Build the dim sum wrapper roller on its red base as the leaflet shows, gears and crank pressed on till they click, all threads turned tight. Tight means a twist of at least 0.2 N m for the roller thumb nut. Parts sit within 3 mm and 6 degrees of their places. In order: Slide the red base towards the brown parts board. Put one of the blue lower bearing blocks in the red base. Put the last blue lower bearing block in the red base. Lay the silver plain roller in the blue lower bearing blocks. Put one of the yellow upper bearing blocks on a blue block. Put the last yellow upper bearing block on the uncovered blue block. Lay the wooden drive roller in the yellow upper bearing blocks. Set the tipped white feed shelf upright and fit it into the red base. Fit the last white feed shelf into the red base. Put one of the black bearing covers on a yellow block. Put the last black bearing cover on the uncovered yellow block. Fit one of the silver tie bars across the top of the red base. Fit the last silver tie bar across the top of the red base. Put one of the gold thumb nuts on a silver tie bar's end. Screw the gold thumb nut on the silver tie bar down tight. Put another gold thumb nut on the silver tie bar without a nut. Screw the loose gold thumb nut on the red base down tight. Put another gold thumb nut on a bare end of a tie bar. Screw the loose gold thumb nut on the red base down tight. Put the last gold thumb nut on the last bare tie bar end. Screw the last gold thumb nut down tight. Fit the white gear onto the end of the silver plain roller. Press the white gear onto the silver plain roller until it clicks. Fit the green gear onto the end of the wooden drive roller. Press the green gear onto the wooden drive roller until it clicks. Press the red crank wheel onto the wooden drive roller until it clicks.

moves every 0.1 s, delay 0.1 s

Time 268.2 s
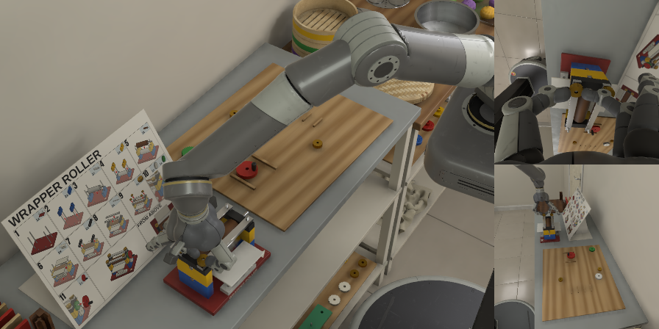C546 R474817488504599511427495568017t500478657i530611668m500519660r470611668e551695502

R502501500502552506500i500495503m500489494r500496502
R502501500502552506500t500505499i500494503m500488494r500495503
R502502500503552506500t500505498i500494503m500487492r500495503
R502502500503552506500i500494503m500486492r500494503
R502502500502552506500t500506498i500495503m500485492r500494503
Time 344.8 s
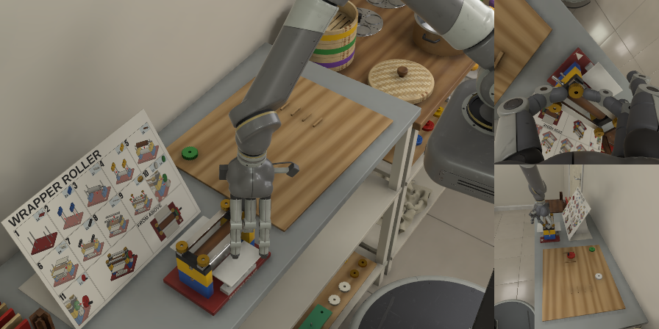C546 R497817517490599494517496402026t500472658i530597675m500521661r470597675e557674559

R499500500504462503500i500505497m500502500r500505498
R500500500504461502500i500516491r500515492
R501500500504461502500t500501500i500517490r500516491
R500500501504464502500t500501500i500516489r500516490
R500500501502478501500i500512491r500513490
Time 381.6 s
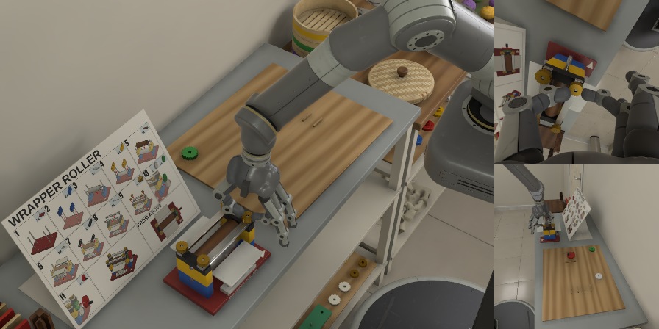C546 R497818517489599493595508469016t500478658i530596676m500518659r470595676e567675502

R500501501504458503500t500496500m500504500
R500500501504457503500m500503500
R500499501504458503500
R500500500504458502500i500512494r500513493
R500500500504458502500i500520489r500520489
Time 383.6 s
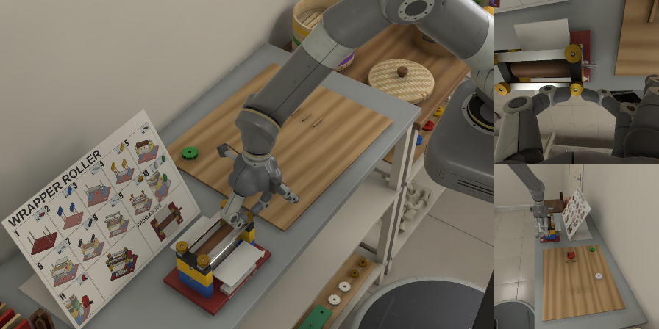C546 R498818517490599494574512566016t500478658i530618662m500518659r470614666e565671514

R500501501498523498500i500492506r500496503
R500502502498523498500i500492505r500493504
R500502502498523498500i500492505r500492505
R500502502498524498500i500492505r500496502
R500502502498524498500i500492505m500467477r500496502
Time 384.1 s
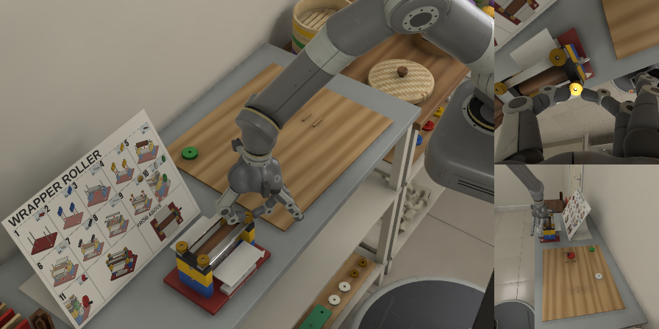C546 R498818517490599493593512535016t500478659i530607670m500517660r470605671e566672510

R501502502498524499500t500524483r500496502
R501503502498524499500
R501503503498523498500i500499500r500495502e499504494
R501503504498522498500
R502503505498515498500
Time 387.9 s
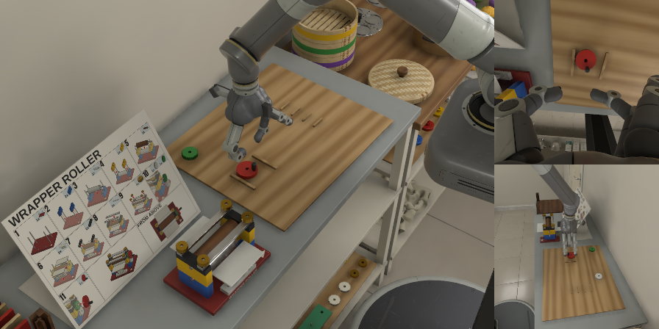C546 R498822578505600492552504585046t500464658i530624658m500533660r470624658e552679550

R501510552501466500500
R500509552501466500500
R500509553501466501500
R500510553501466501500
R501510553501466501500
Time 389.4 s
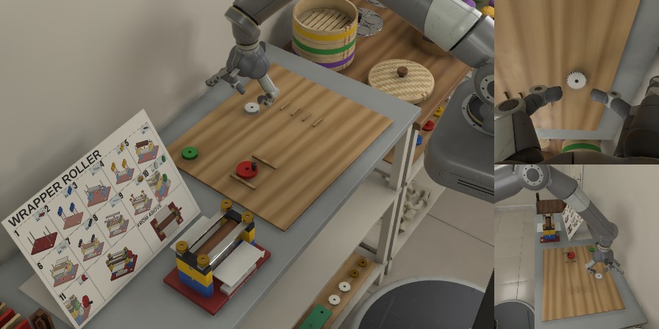C546 R498839643504600506421500561046t500464658i530625657m500533660r470623658e554704594

hold
hold
R501507501
R501514502
R501519502
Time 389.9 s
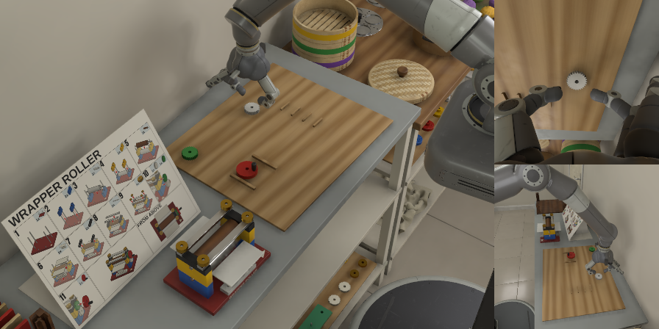C546 R499841644505600506421500561046t500464658i530625657m500533660r470623658e553704595

R501520501
R500518500
R500514500
R500508500
hold
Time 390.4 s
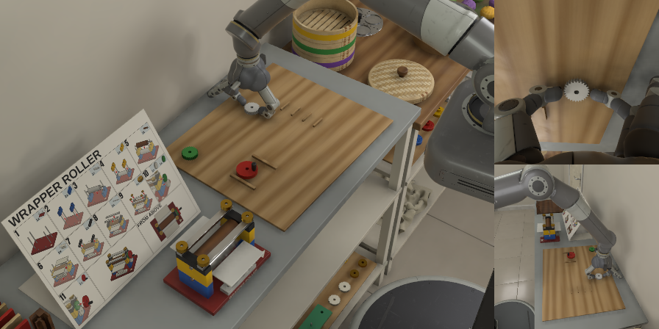C546 R499850644505600506421500561046t500464658i530625657m500533659r470623658e552712596

Rm500501501
hold
Rt500503500m500497501
Rm500496501
Rt500503500
Rt500506500m500495500
Rm500495500
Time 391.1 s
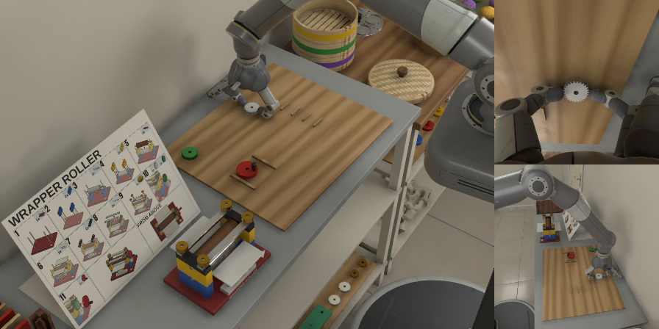C546 R499850644504600506421500561040t500467658i530625657m500530660r470623658e552712596

Rt500505500m500495500
Rt500499500m500500501
Rt500501499i500497502m500495498r500499500
Rt500505498i500494506m500490496r500496503
Rt500508496i500493506m500487494r500492506
Rt500507497i500492506r500493506
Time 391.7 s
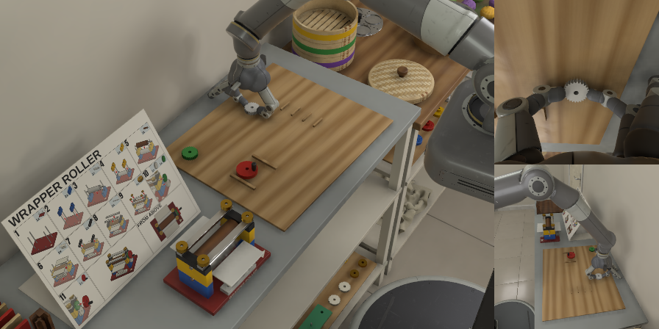C546 R499850644504600506421500561033t500470658i530622659m500526659r470620661e552712596

Rt500509497i500492506m500487495r500495504e498501498
R500500500i500492506r500497502e494501492
Ri500492505m500488496r500497502e492501488
Ri500492505e491502488
Ri500492505r500498501e492502488
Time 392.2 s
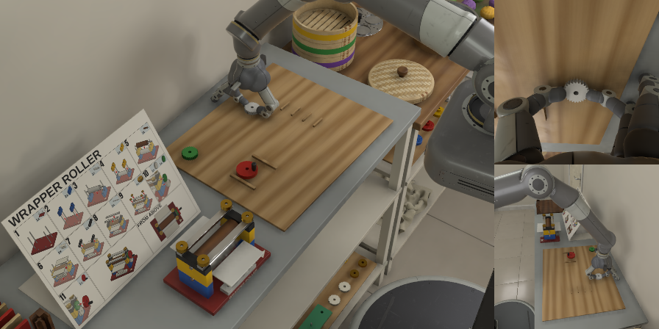C546 R499850644504600506421500561031t500471658i530612667m500525659r470609669e550712593

R500497500i500492505m500487495r500497502
R501493499i500492505
R501487500499500500500i500492505r500497502
R500482499i500493504r500499501
R500478492497500502500
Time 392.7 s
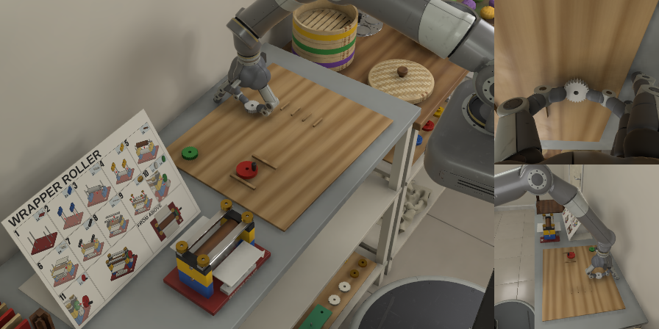C546 R499847644504600506421500561031t500471658i530602673m500525659r470606671e548710590

R501475481494500505500
R502481471490500507500r500502499e518472507
R503490463487500510500e521478514
R502496458485500511500
R502496458484500511500
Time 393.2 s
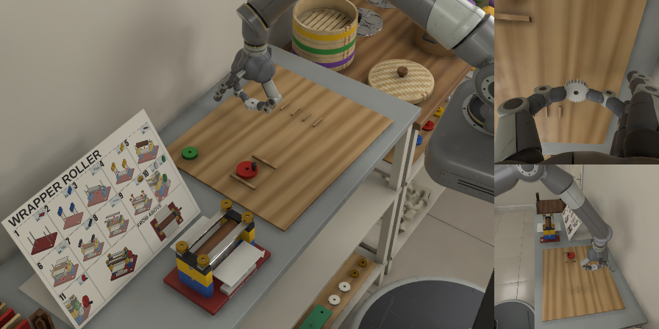C546 R499837632493599492421499561031t500471658i530598676m500525659r470607671e556697593

R503496458484500511500
R503497458484500511500
R502498458484500512500
R502498458485500512500
R503497457484501512500
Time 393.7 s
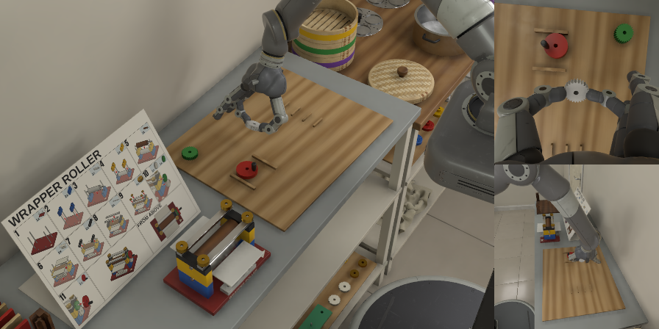C546 R500835608473590466420500561031t500471658i530598676m500525659r470607671e571693606

R502497457484501511500
R502498458484500512500
R502498457484500512500
R502498458484500512500
R502498457485500512500
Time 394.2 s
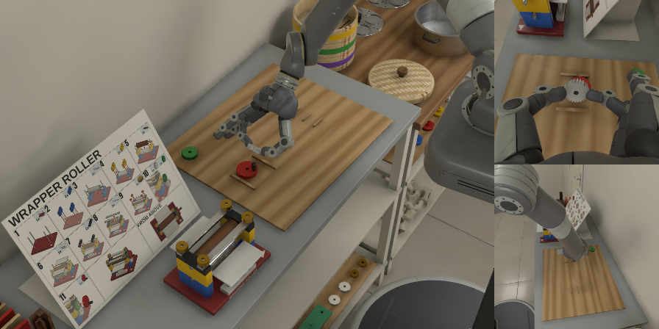C546 R501833584456570443421500561031t500471658i530598676m500525659r470607671e587703623

R502498456484500512500
R502498457484500511500
R502498458485501511500
R501499457485501512500
R501499456485500512500
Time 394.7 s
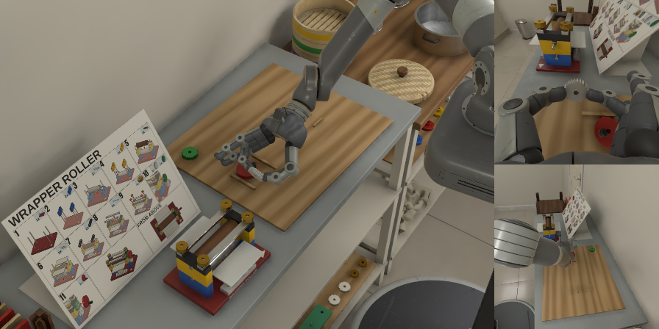C546 R502831560444541428421500561031t500471658i530598676m500525659r470607671e602730636

R502500457485500511500
R502507462486500510500
R501518468489500508500
R501522480493500505500
R501520492
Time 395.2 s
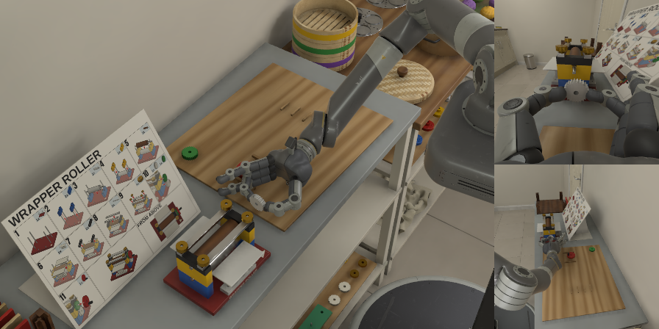C546 R502835537440509421421500561031t500471658i530598676m500525659r470607671e609769633

R500513499
hold
hold
R500500500
hold
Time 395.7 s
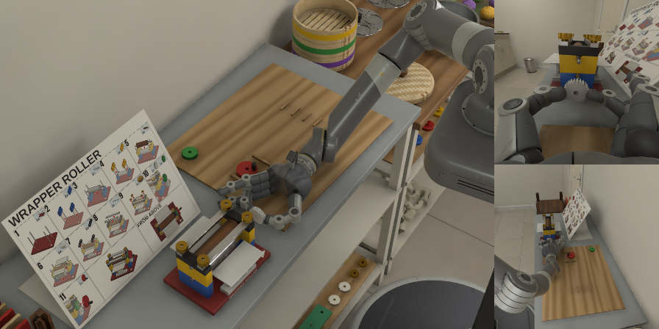C546 R502840536439507421421500561031t500471658i530598676m500525659r470607671e608771632

hold
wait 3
R495500494e491501497
R489500487500499500500e480499495
R486501484500498500500e474497494
R486500485500498500500e477500493
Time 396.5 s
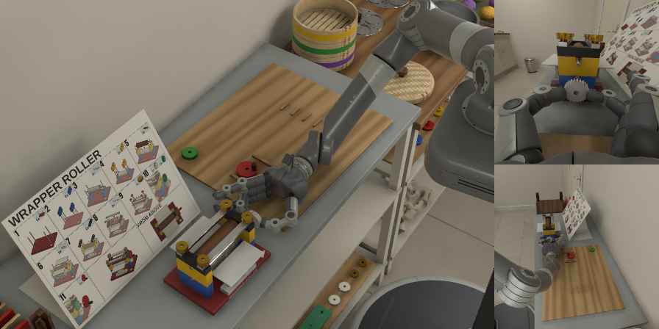C546 R499840532440507420420500560031t500471658i530598676m500525659r470607671e604771631

R490499489e484501494
R494499492e489500496
R496500494e493499498
R496500495
R496500495
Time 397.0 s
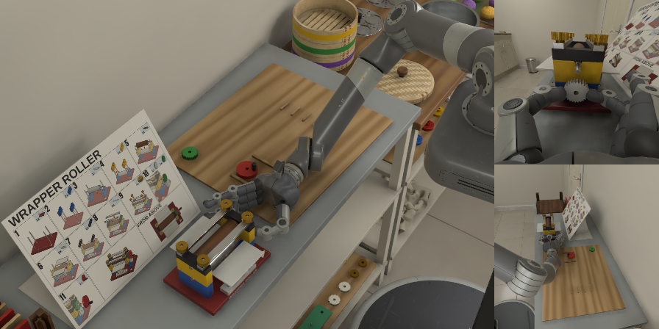C546 R495840527441507419419500559031t500471658i530598676m500525659r470607671e595771628

R496500495
hold
R499500499
hold
hold
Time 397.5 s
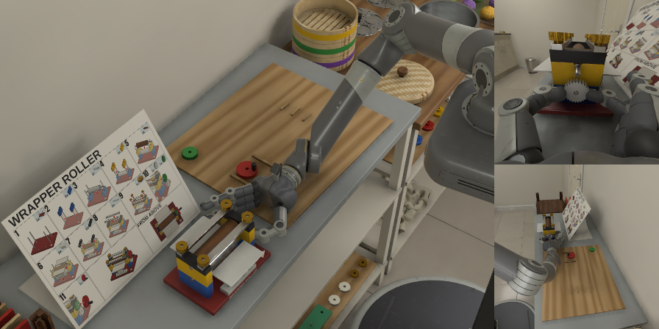C546 R493840526441507419419500559031t500471658i530598676m500525659r470607671e594771627

hold
R499500498t500513493i500501499m500480491r500503498
R497501496t500520489m500471484e493500497
R496501495i500500499m500470483r500502498e492500497
R496501494t500520491i500498501m500469484r500501499e494502497
R495501493t500520491i500497501
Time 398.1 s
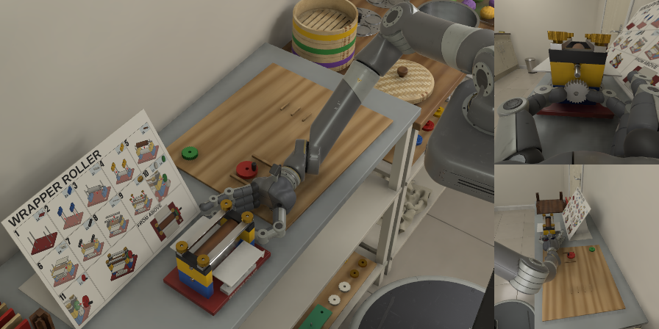C546 R493840525441507420419500559030t500472656i530597675m500525658r470606672e593771627

R493501491r500502498
R492502489
R492502489
R492501489
hold
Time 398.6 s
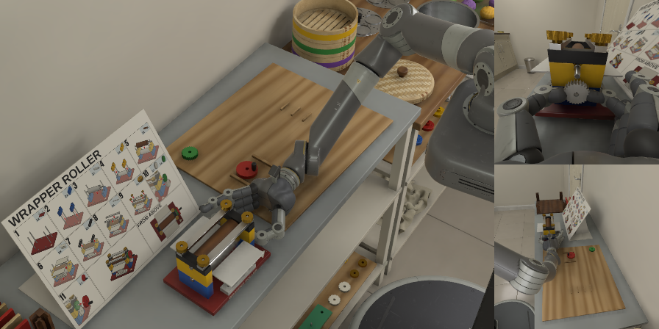C546 R492840524441507420420500559030t500472655i530595676m500525657r470602674e592772626

hold
R497500494t500518494m500472487
R500499498t500517495m500474489
R501499500t500516495m500475490
R502499501499499501500t500515495m500476490
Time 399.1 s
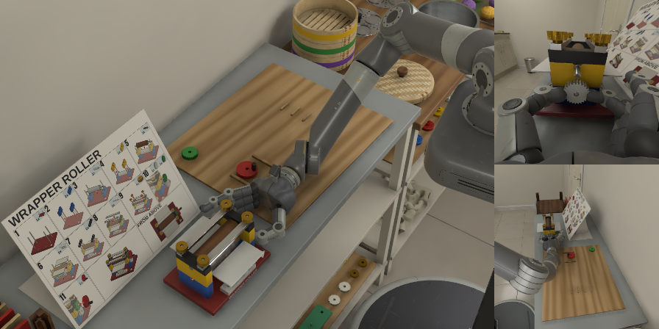C546 R493840525441507420419500559030t500472656i530595676m500525658r470602674e593771627

R502499502m500477490
R502500502t500514494
R502500503m500478489
Rt500514494m500478490
hold
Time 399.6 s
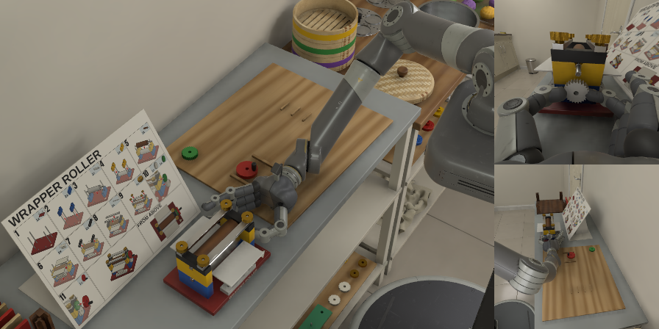C546 R494840526442506419419500559030t500471657i530595676m500525659r470602674e593771627

hold
hold
R503500504t500512495m500481492
R507500508t500511495m500483492
R509499511m500484493
R509499511t500510496m500484494
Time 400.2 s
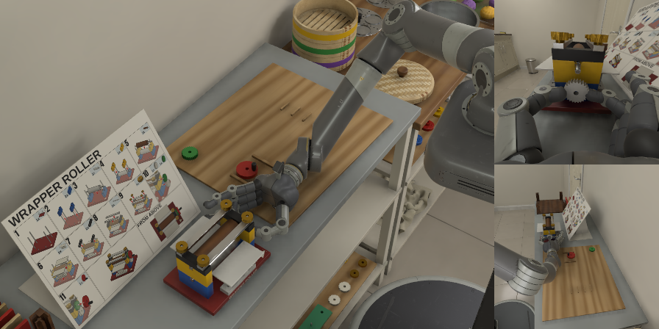C546 R495840528441506419419500559031t500471658i530595676m500525659r470602674e595770628

R508500511m500485494
R508500511
R508500510t500509496
R507500508m500486494
R504500505
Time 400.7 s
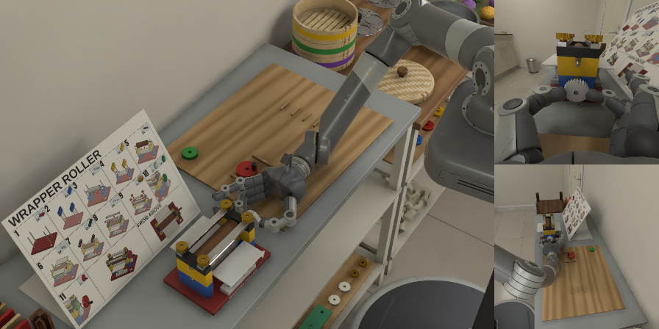C546 R500840534441506419419500559031t500471658i530595676m500525659r470602674e599767631

R502500502
hold
hold
hold
R495500494500499500500
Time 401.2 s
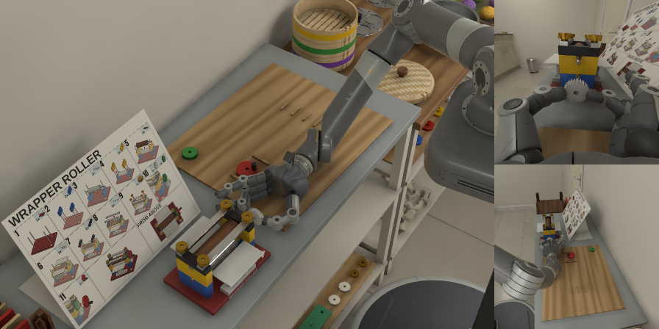C546 R501840535441506419419500559031t500471658i530595676m500525659r470602674e600766631

R490500488501499499500
R488500485501499499500
R489500486
R492499490500499500500
R495499494
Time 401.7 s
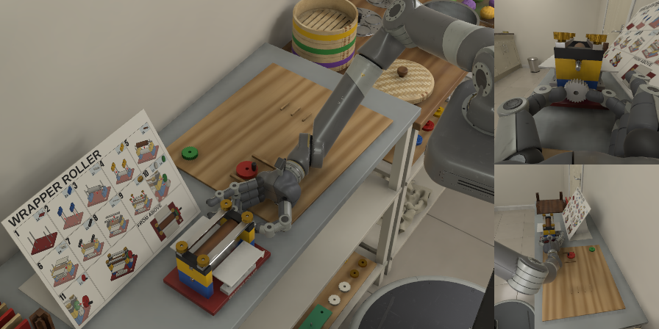C546 R496840529443507418418500557031t500471658i530595676m500525659r470602674e593768628

R496500496
R497500495
R497500495
R496500495
R497500496
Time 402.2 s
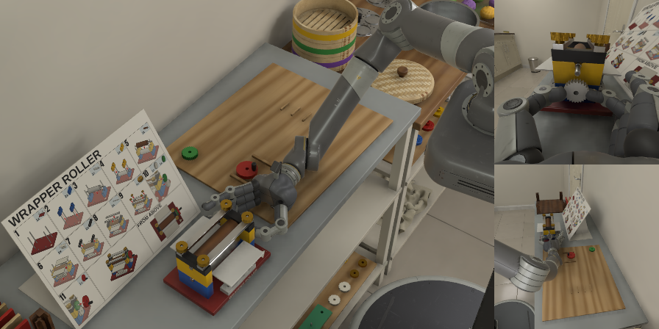C546 R494840526444507418418500557031t500471658i530595676m500525659r470602674e592769628

hold
hold
hold
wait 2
R498501498t500511495i500501500m500483493r500507496
R497502496t500517491i500503499m500474486r500508495
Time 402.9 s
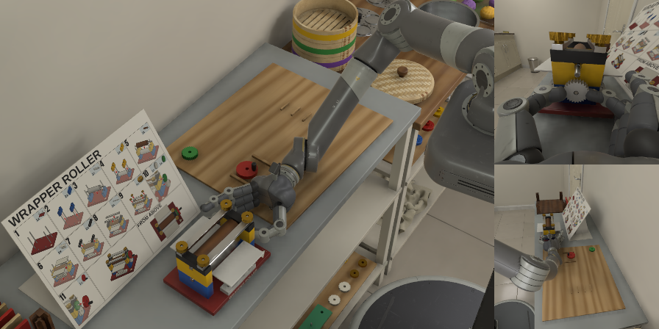C546 R493840526443507418418500557031t500471658i530595676m500525659r470602674e591769627

R496502494t500521489i500502499m500469482r500507496
R495502493i500499500
R494502492m500470484r500501499
R493502491t500520491m500470485
R491503489t500520492r500499501
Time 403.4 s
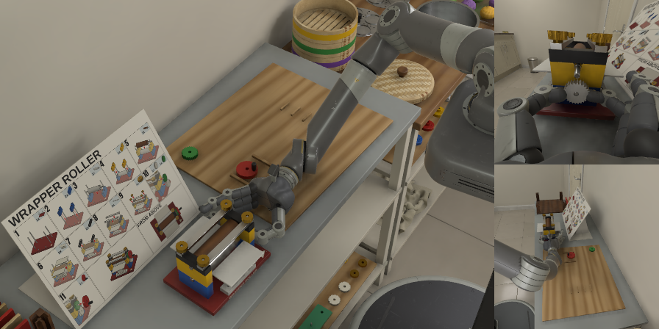C546 R492840524443507418418500557030t500472656i530596676m500525657r470608670e590770626

R491503488r500497502
R491503487
Rm500471488r500499501
hold
hold
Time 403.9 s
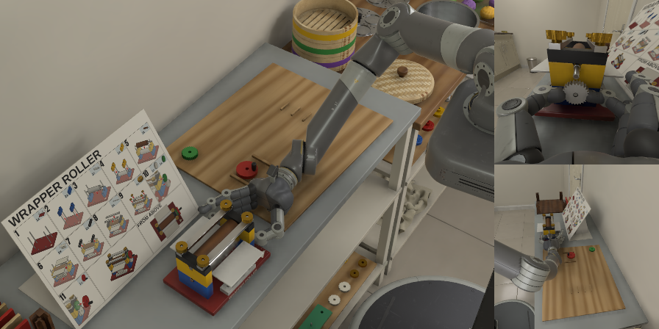C546 R492840524443507418418500557030t500471655i530595676m500524655r470606672e590771626

hold
R498501495t500519493i500499501m500473489r500501499
R502500500t500517495i500496502m500477492r500499500
R503499502t500513496m500481493
R504498503500500500500i500498501m500480492r500496502
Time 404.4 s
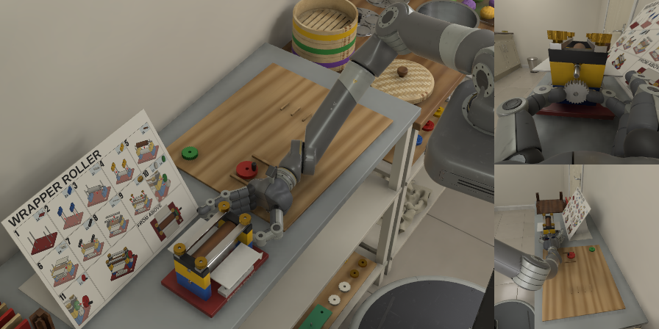C546 R492840524443508418418500557030t500471657i530594676m500525658r470606671e590770626

R504499505i500501500r500495503
R503499505
R502499503
R501500501
hold
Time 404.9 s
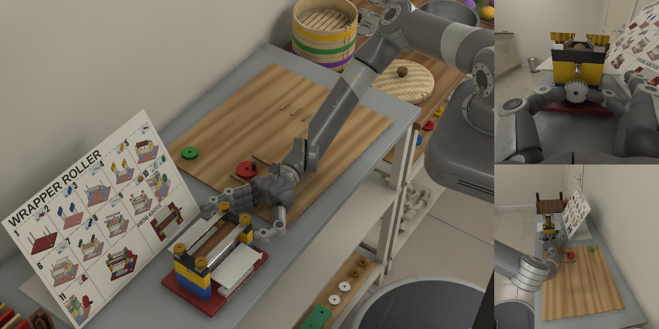C546 R493840525443508418418500557031t500471657i530594677m500525659r470601674e592769627

hold
R500500499i500501499m500479490
hold
hold
hold
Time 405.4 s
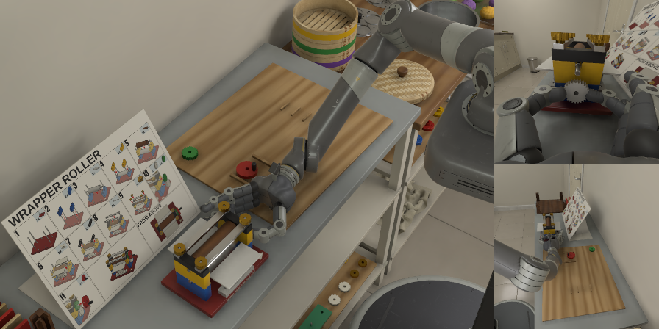C546 R493840525443508418418500557031t500471657i530594676m500525659r470601674e592769627

R504500505
R507500509t500512495m500481491
R509499511t500511496m500482492
R509500511m500483493
R508501511t500510496m500484493
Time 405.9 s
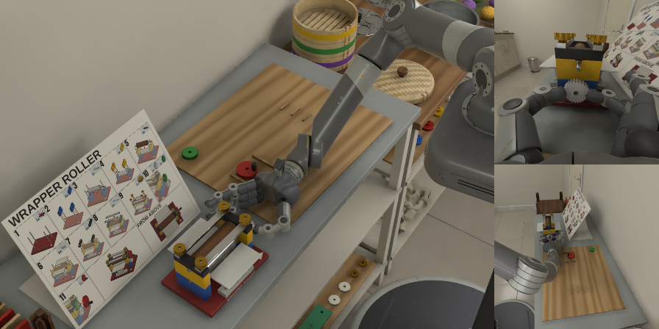C546 R496840529443508418418500557031t500471658i530595676m500525659r470600674e594768629

R508500511e504492504
R508499510t500510496m500485493
R507500509
R504501505m500485494
R501500502
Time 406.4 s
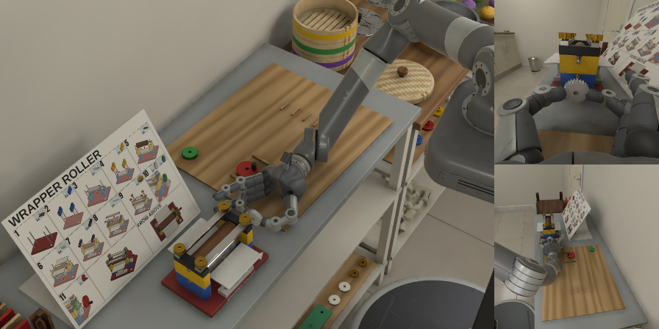C546 R500840535443508418418500557031t500471658i530595676m500525659r470601674e597765631

hold
hold
hold
R495500494
R490500487
R487500483t500509497
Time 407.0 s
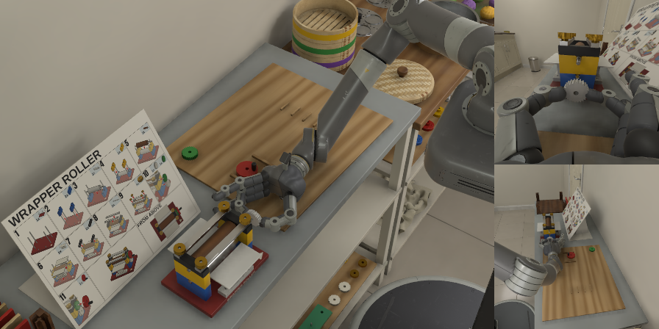C546 R499840533443507418418500557031t500471658i530595676m500525659r470601674e597765631

R487500484
R491499488
R494500493
R496500495
R496500495
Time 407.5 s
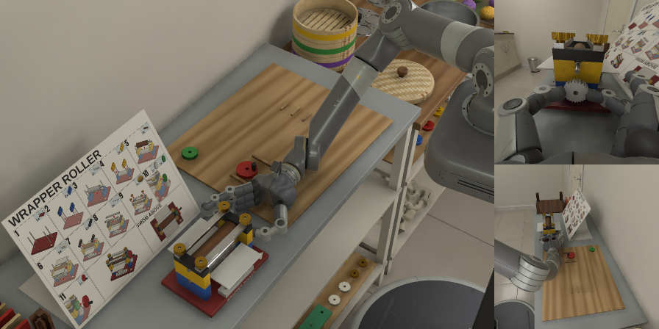C546 R494840526443508418418500557031t500470658i530595676m500525659r470601674e592768628

R496500494
R496499495
R498499497
hold
hold
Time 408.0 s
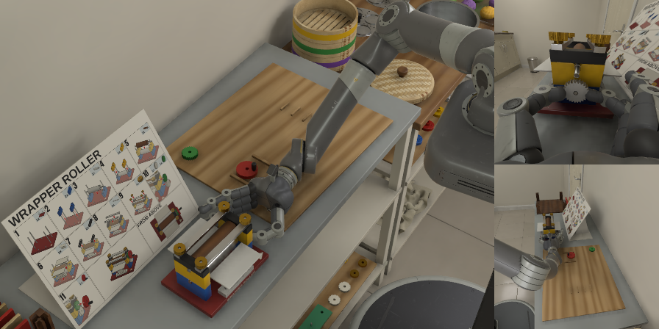C546 R492840524443508418418500557031t500470658i530595676m500525659r470601674e590770626

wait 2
R498501498t500515493i500503499m500478488r500502499
R497502496t500521489m500470481
R496502495i500501500m500469481r500501499
R495503494
R495503492t500520491i500498501m500470483
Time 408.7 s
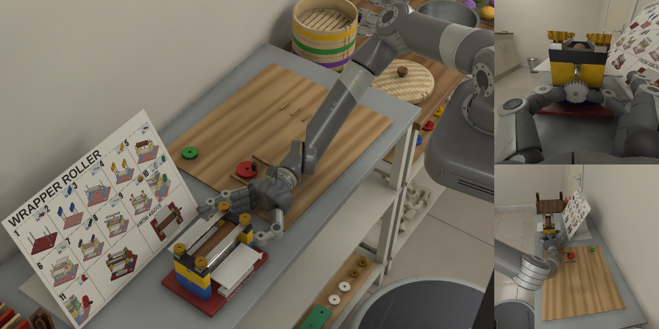C546 R491840523443507418418500557030t500471657i530597675m500524657r470602674e590770626

R494503491m500470484r500498501
R493503490m500471486r500497502
R492503488
R490504485
R489504484i500499500r500500499
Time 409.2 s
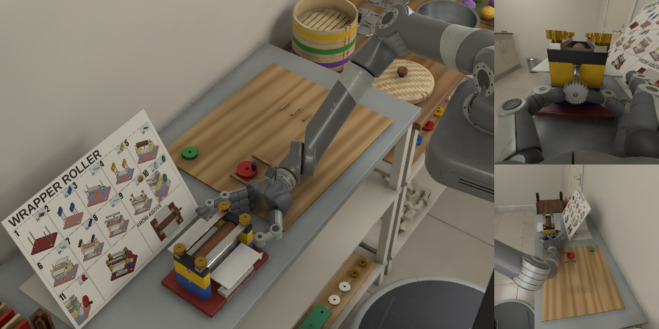C546 R491840523443507418418500557030t500471655i530596676m500524655r470599675e589772625

hold
R491504486
Rm500472488r500497501
hold
hold
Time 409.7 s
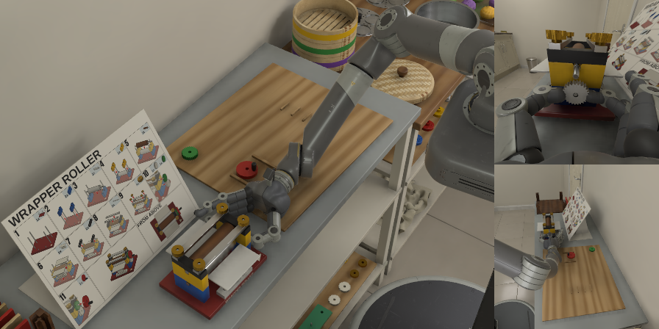C546 R489840521443507418418500557030t500471655i530594676m500524655r470598675e588772624

R497502494t500519494m500473490r500497501
R501500498t500518495m500475491
R503499501t500516495i500499501m500477491r500498501
R504498503t500513496m500480493r500499501
R503499504m500479491
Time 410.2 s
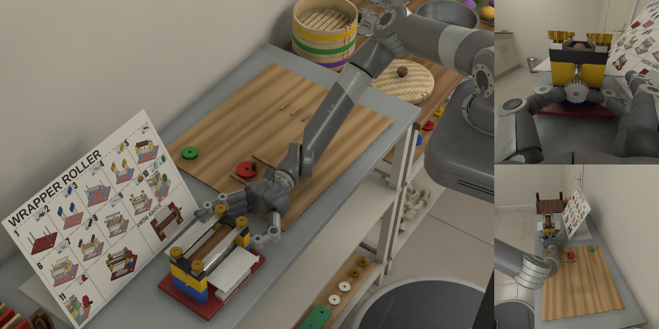C546 R490840521443508418418500557030t500471657i530595676m500525658r470594676e589771625

R503499505
hold
hold
hold
Ri500501499m500478489r500501499
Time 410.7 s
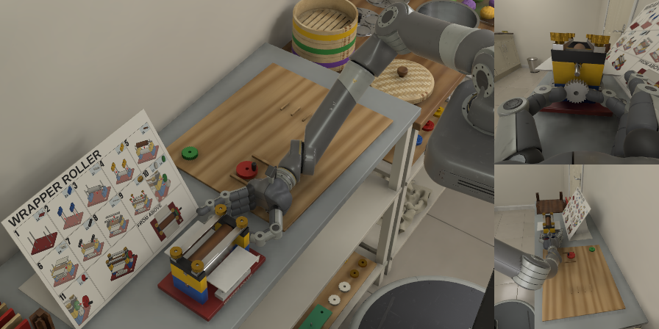C546 R491840523443508418418500557031t500471658i530594677m500525659r470593677e590770626

R501500500
hold
hold
hold
R503500504t500512495m500480490
R507500509t500511495m500482491
